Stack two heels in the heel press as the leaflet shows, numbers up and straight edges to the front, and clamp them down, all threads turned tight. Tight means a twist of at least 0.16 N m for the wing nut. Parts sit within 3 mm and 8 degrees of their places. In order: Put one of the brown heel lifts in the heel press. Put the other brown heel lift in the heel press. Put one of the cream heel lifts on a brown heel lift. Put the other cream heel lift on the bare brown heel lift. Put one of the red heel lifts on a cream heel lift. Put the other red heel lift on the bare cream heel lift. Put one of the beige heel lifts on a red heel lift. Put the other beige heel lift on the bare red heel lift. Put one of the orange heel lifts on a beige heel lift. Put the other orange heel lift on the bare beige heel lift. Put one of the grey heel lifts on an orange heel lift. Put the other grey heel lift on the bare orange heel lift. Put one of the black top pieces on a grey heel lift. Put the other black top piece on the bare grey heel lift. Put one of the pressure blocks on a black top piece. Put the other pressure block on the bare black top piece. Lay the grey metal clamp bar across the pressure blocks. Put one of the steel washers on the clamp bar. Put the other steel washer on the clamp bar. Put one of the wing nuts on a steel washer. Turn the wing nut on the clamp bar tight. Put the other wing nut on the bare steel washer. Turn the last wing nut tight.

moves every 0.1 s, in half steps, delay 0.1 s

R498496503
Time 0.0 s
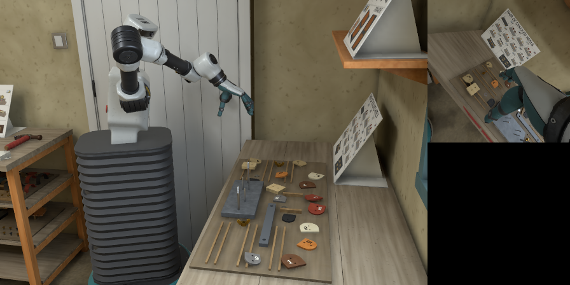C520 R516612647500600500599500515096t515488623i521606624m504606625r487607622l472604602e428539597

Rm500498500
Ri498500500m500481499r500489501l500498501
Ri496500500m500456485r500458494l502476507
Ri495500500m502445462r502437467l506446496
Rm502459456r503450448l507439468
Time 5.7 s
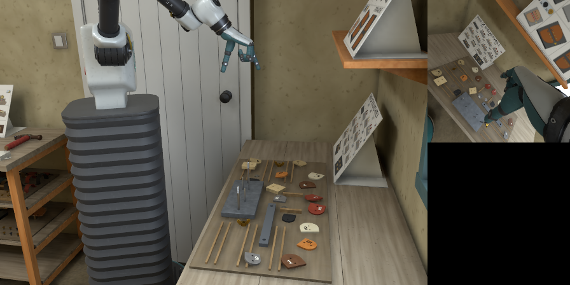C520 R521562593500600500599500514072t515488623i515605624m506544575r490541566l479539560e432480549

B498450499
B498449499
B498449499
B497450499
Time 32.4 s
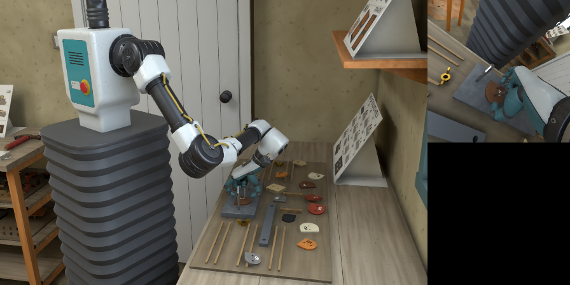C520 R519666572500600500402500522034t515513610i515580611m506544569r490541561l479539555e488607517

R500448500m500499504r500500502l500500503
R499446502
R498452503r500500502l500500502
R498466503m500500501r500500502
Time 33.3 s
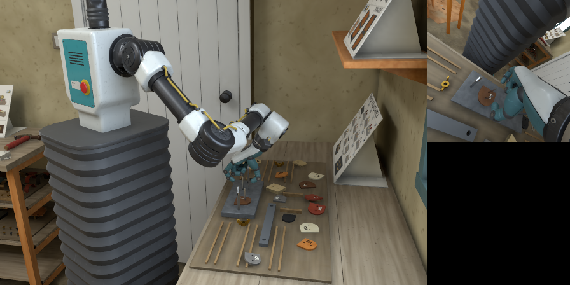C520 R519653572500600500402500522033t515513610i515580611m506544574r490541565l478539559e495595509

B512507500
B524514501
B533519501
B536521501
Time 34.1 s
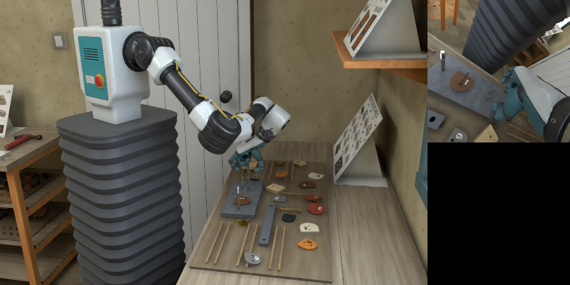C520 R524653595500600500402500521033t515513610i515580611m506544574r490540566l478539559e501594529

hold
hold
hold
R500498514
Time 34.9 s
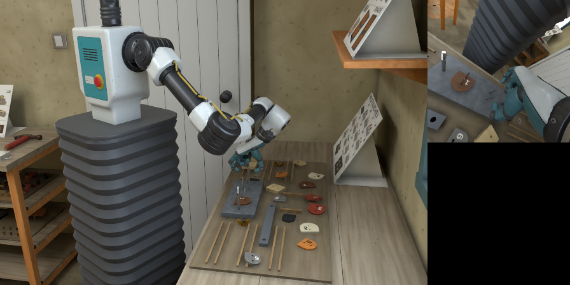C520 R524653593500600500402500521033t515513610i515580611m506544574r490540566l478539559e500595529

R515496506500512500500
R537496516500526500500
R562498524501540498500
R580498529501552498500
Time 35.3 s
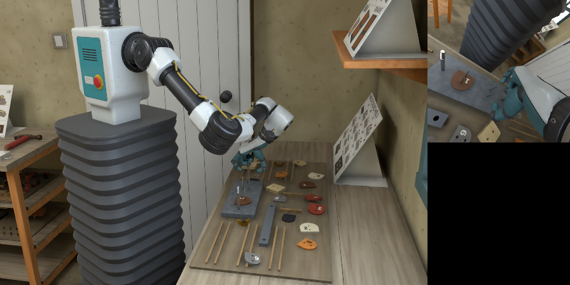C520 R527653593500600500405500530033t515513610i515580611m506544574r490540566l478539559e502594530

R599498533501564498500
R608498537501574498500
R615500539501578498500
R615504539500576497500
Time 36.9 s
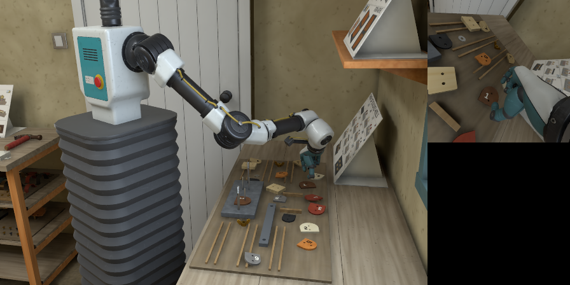C520 R580665611503600500493501600033t515513610i515580611m506544574r490540566l478539559e510602559

hold
R496496499
hold
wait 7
R500518500500500503500
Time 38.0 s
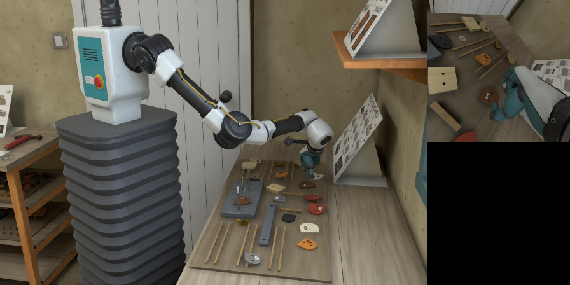C520 R580665610503600500493501600033t515513610i515580611m506544574r490540566l478539559e510602559

R501538498501500506500
R500542500
R499532502
R496520502
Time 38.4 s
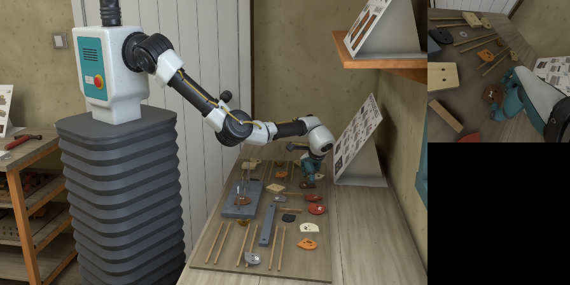C520 R581672610500600500493500600033t515513610i515580611m506544574r490540566l478539559e511602564

R496506499
R497498498
hold
R497496500
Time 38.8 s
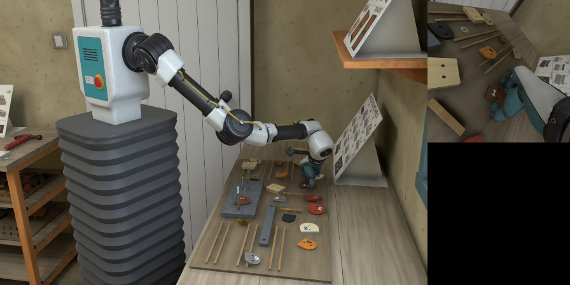C520 R580675610500600500493500600033t515513610i515580611m506544574r490540566l478539559e512602567

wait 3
R497498500t501504497i501495497
R497500500
R497500500t501504497
Rt499500501i500500501
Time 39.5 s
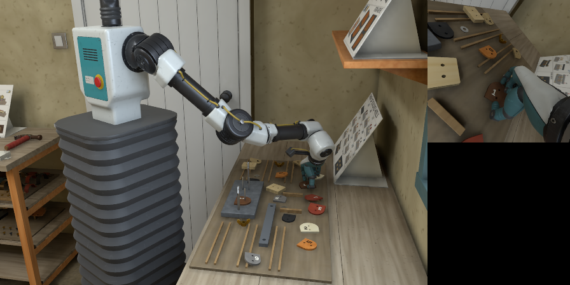C520 R581675610500600500493500600030t516515608i516577609m506544574r490540566l478539559e512602567

Rt499502501i500497500m500500497r500500497l501500498
hold
Rt500504500i500497499m500500497r500500497l501500497
Rm500500497r500500497
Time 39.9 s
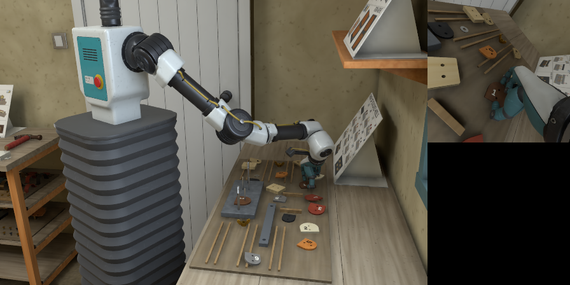C520 R581675610500600500493500600030t515516608i516577609m506544571r490540563l479539557e512602567

Rm500500497l500500498
Rm500500497r500500497l500500498
R496498499m500500497r500501498l500501498
R496494499
R497490500
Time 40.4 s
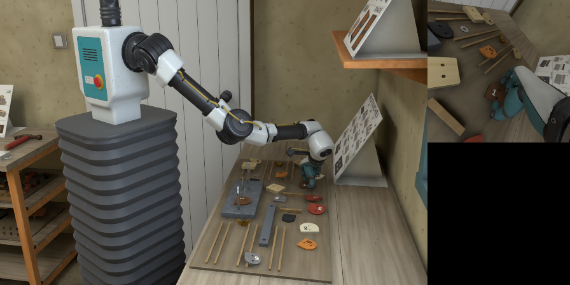C520 R581675610500600500493500600030t515516608i516577608m506544567r490540560l479540554e512602567

R497486500m500501499r500501499l500501499
R497478500
R496466499500502500500t501504499i501496499m500501498r500501498l500501498
R492452497500506500500
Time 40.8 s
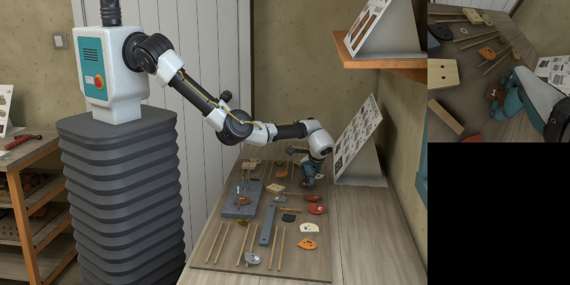C520 R581673610500600500493500600030t515516609i516577608m506544566r490541559l478541553e511602565

R483444493500516500500
R470442491500526500500t500504499i500496499m500500498r499501498l500500499
R461444490500532500500
R453452487500540500500
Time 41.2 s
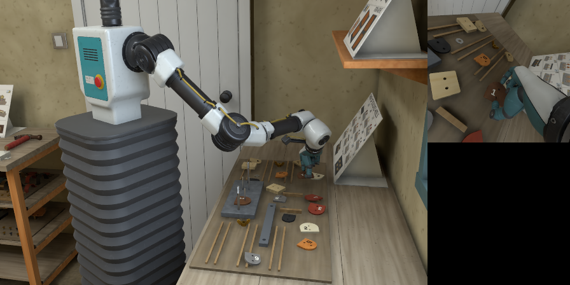C520 R578663609500600499504501600030t516516609i516577608m506545564r490542557l478542552e508602552

R446460487502548501500
R443466487502552501500
R440472488502552501500
R440478488502554501500
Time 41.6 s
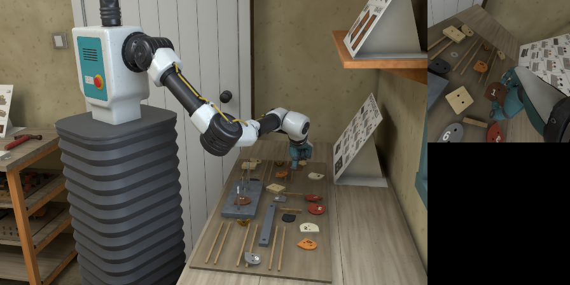C520 R566654605500600499541500591030t516516609i516577608m506545563r490543556l478542551e499593526

R439484489502554501500
R436490487500558500500
R431494483500564500500
R429496482500568500500
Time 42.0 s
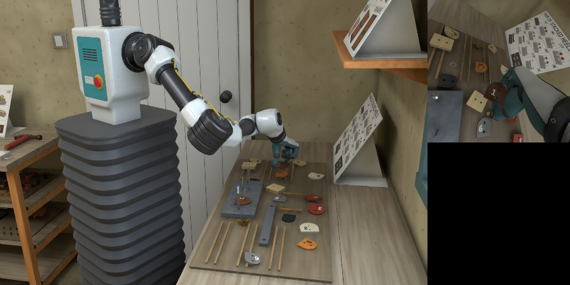C520 R554652603500600500570500572030t516516608i516577608m506545563r490543556l478542551e492591519

R429498482500570500500
R428500481499570502500
R428502481499570502500
R431506483497566500500
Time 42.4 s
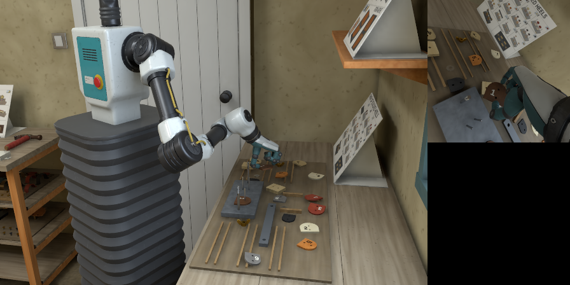C520 R539651598500600501596500529030t516516608i516577608m506545563r490543556l478542551e470608524

R439510486497560500500
R449512489499548502500
R466516493499534502500
R481516496499520502500
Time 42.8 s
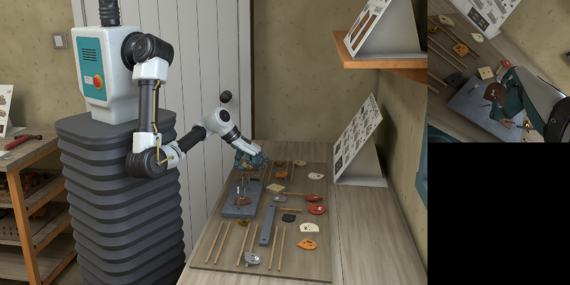C520 R526653594501600501599499486030t516516608i516577608m506545563r490543556l478542551e444620543

hold
R498502503
hold
hold
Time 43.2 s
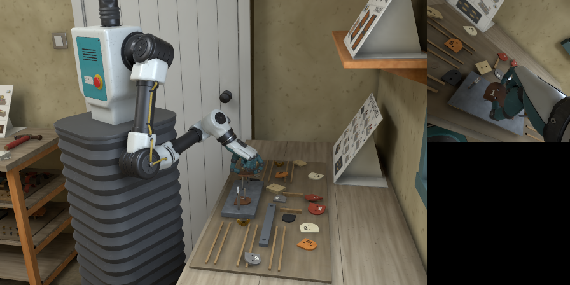C520 R523655594500600500597500477030t516516608i516577608m506545563r490543556l478542551e440621547

hold
hold
hold
R501500506
hold
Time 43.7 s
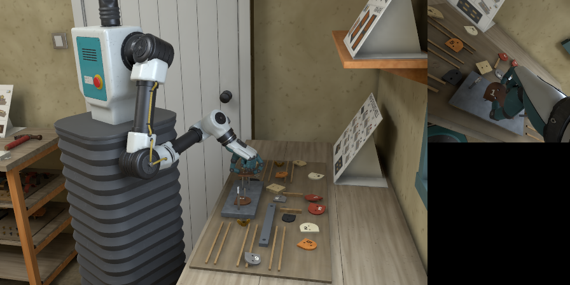C520 R523655594500600500597500478030t516516608i516577608m506545563r490543556l478542551e440622547

hold
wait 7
R502498501
R502502501
R499506502
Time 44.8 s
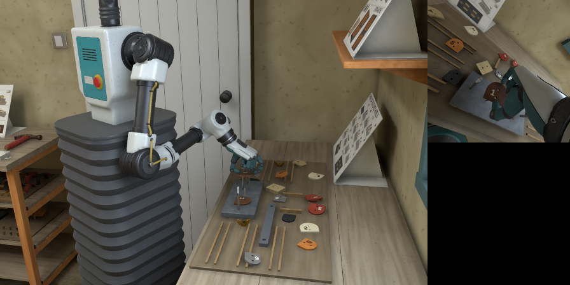C520 R524655594500600500597500478030t516516608i516577608m506545563r490543556l478542551e440622547

R498508503
R499506504
R500508503
R500510503
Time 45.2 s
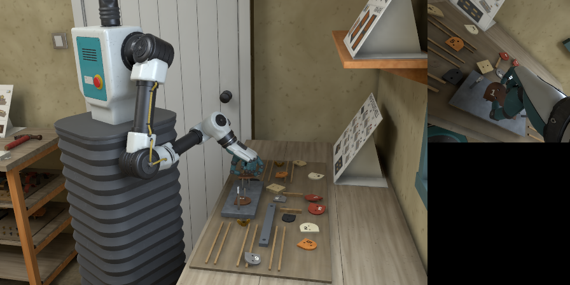C520 R524657594500600500597500478030t516516608i516577608m506545563r490543556l478542551e440622547

R499518502
R499524502
R500528503
R500530503
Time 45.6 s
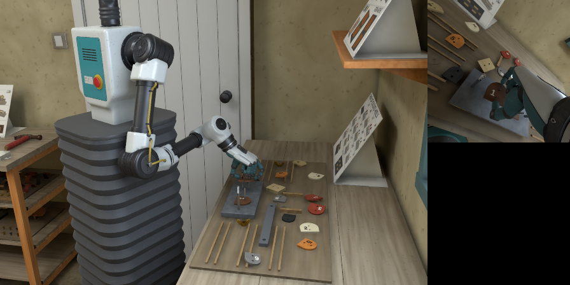C520 R524661594500600500597500478030t516516608i516577608m506545563r490543556l478542551e439621547

R500530503
R499526502
R498518503
R498510503
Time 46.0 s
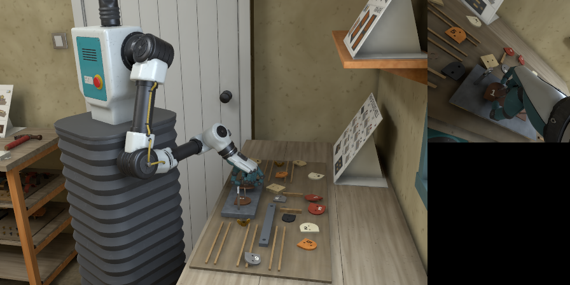C520 R524668594500600500597500478030t516516608i516577608m506545563r490543556l478542551e438621547

hold
hold
R500498503
hold
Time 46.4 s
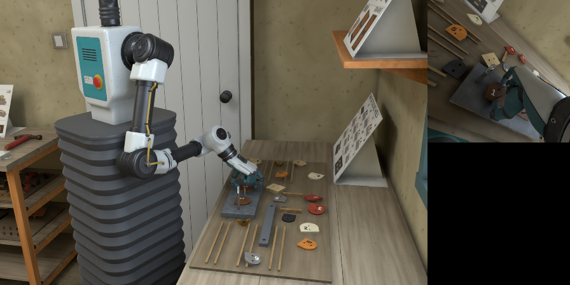C520 R524669594500600500597500478030t516516608i516577608m506545563r490543556l478542551e438621547

Rt500503499i501497500
Rt500501500i500499500
R500496503t500499502i500501502
R500494503
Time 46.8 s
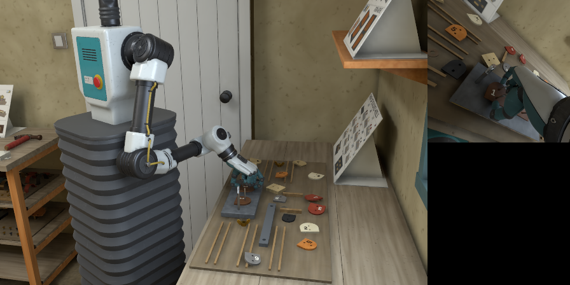C520 R524669594500600500597500478030t516516609i516578609m506545563r490543556l478542551e438621547

R500492503t500499501m500500501r500500501
R500486503t500499500i500501501m500499505r500498503l500500503
R499480502t499498500i499502501m500498507r500498506l501498505
R499466502i499502500m500498508r500499504l500499503
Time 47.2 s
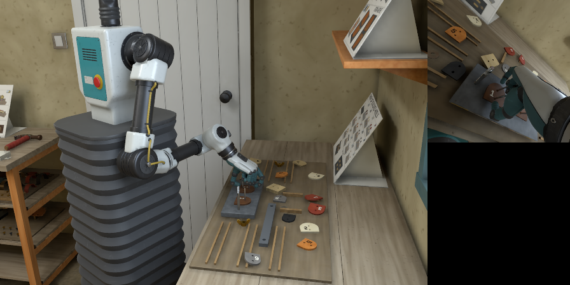C520 R524667594500600501597500478032t516515610i516579611m506544566r490541558l478541553e438621547

R500452503t500499500m500500506l501498505
R504448505m500501504r500500502
R510454507498496499500
R531462519498486499500r500500502l500500502
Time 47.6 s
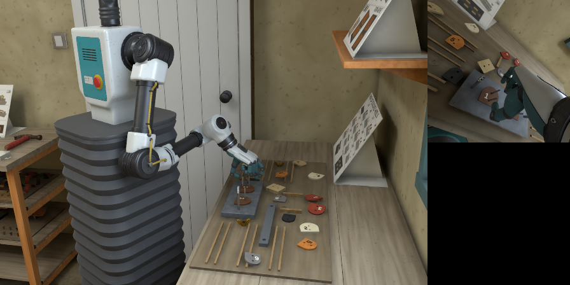C520 R525657594500600500598500479034t515514610i515581611m506544573r490541563l479539559e440622547

R553472530500474500500m500500501r500500502
R578478542500462500500r500500502
R595482549498456499500r500500502
R603486555498452499500
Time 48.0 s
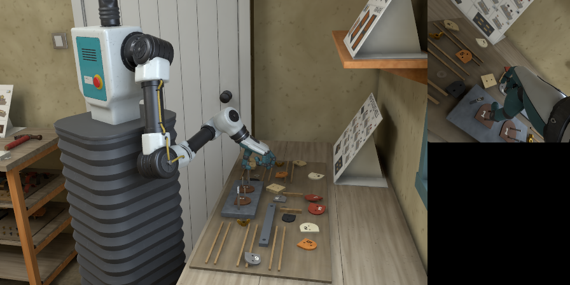C520 R537653601501600500600499499034t516514610i515581611m506544574r490541565l478539560e454622545

R606490557501448498500
R606494557501448498500
R605498556501448498500
R606504557501448498500
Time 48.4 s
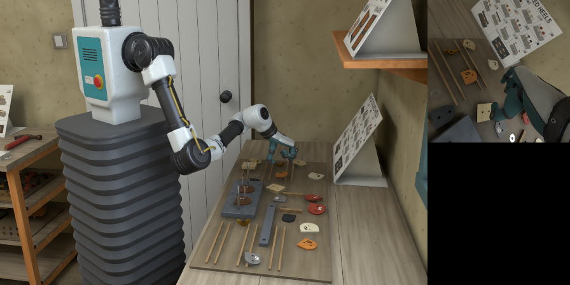C520 R560652612501600500593499536034t516514610i515581611m506544574r490541566l478539560e478618546

R607512556502448497500
R600522553502452497500
R589530548502458497500
R568536538501466498500
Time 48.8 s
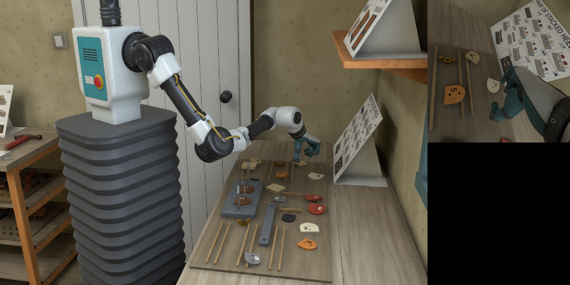C520 R582656623501600501574498567034t516514610i515581611m506544574r490541566l478539560e496614559

R548538529501474498500
R527536517501484498500
R511530508501492498500
R500516503
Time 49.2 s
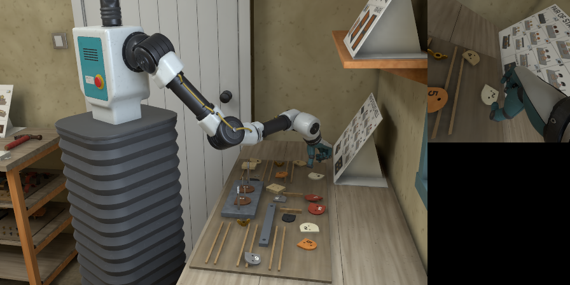C520 R592665628501600502562498578034t516514610i515581611m506544574r490541566l478539560e505609574

hold
hold
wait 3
R496494499
R495494497
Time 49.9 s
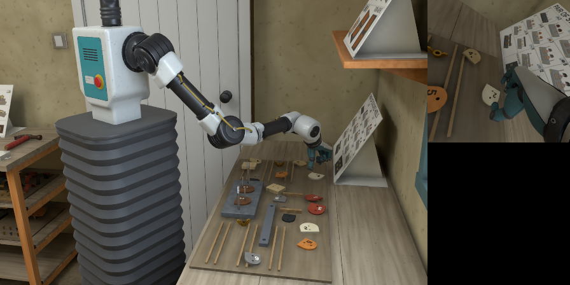C520 R592665628502600502562497578034t516514610i515581611m506544574r490541566l478539560e505609575

hold
hold
hold
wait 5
R499518502499498502500
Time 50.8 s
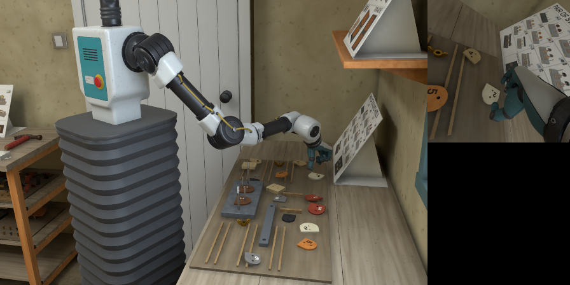C520 R592665628502600502562497578034t516514610i515581611m506544574r490541566l478539560e505609574

R499540504495496504500
R498544503
R496534502
R496522499
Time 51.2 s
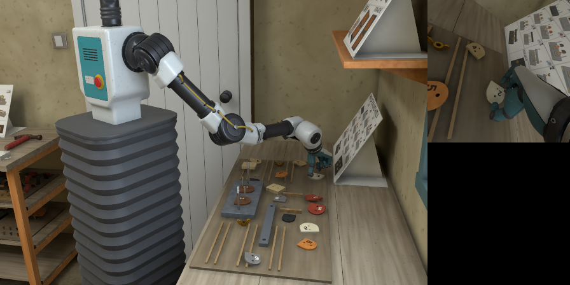C520 R592673628500600500561500580034t516514610i515581611m506544574r490541566l478539560e506608579

R498506499
R498498499
hold
hold
R497498500t501504497i501495497
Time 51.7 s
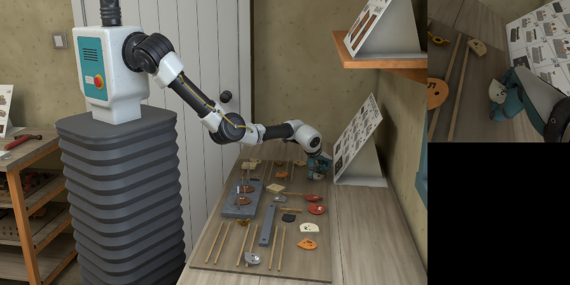C520 R592675628500600500561500580034t516514610i515581611m506544574r490541566l478539560e506608580

R497500500
hold
Rt499501501i500500501
R496496499t499503501i500497501m500500497r500500498l501500498
Ri500497500r500500497
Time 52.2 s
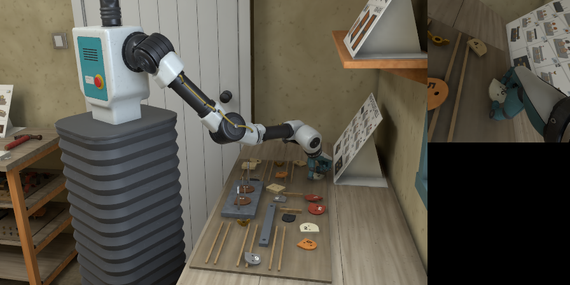C520 R592676628500600500561500580030t516516608i516578609m506544574r490541566l478539560e507608581

Rt500503499m500500497l501500497
Rm500500497r500500497
Rm500500497r500500497l500500497
Rm500500497
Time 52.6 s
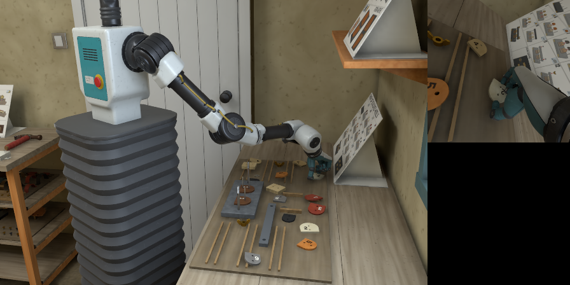C520 R592676628500600500561500580029t516517608i516578609m506544569r490540561l479539556e506608581

Rm500500497r500501498l500501498
R497492500
R497488500
R497484500m500500499r500501499l500501499
R498478499i500497499r500501498
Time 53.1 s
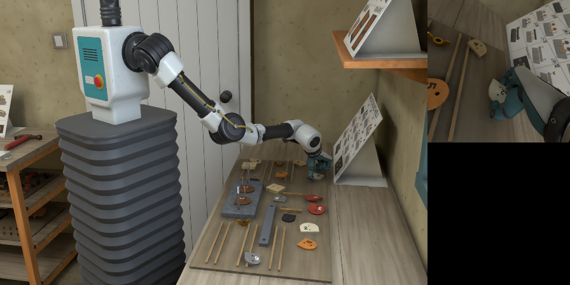C520 R592675628500600500561500580029t516517608i516577609m506544567r490541560l479540554e506608580

R496464499t501503500m500501498l500501498
R492448497500496500500r500501498
R481428492500486500500m500501498r500501498l500501498
R467412484500474500500
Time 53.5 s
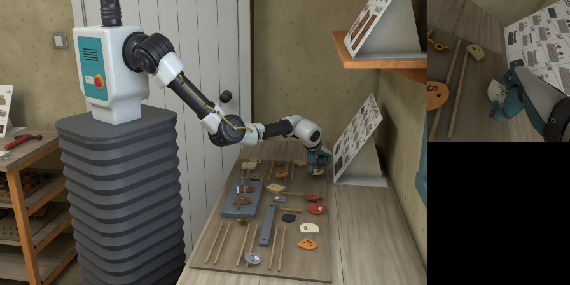C520 R592669628500600500560500580029t516517608i516577609m506545565r490542558l478541552e506608577

R443406470500454500500m500500499
R422412462502434501500
R406428456500424503500m500500499
R400444454500418503500
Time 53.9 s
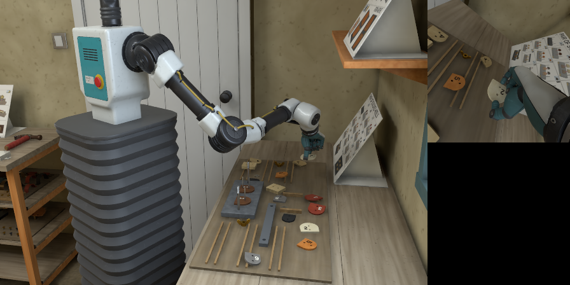C520 R581651622501600500532500595029t517517608i516577609m506545563r490543556l478542551e507606558

R400464454500418503500
R400476454500416503500
R401488453500416503500
R401494453500418503500
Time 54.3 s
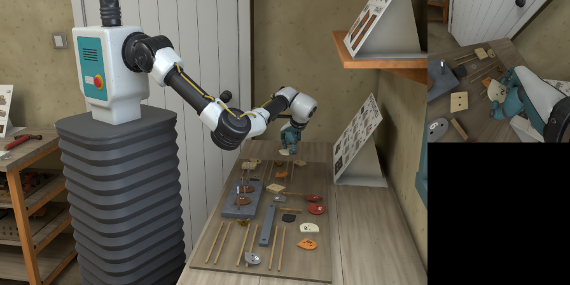C520 R561643613501600500474501597029t517517608i516577609m506545563r490543556l478542551e509594539

R401498453500418503500
R403502454500418503500t499503499
R407512455499422502500
R414524459499428502500
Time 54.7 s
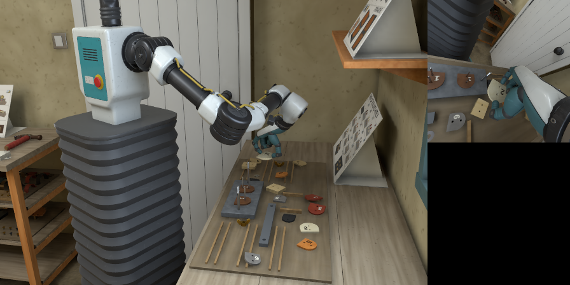C520 R540643603501600500424500565029t516517608i516577609m506545563r490543556l478542551e508588531

R430538468500442503500
R448548476500458503500t500503500
R470546487500474500500
R486536495
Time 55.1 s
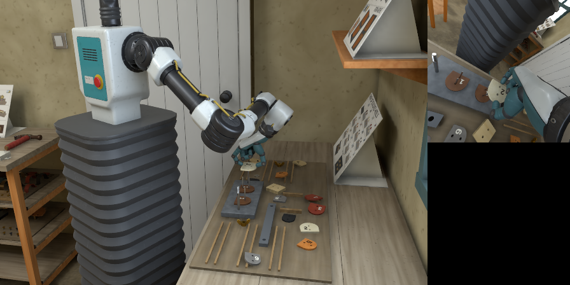C520 R524652595500600500403500525029t516517608i516577609m506545563r490543556l478542551e500597531

R496520499
R499506502499500502500
hold
hold
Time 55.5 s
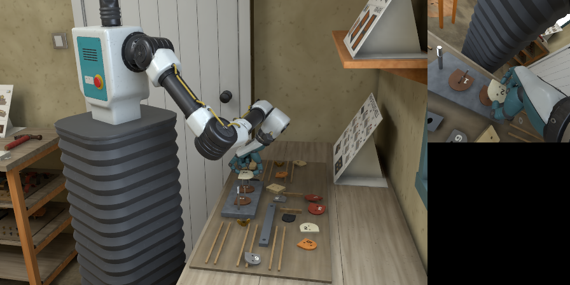C520 R524656594500600500403500522029t516517608i516577609m506545563r490543556l478542551e498600533

Rt501503499
hold
hold
R500496503
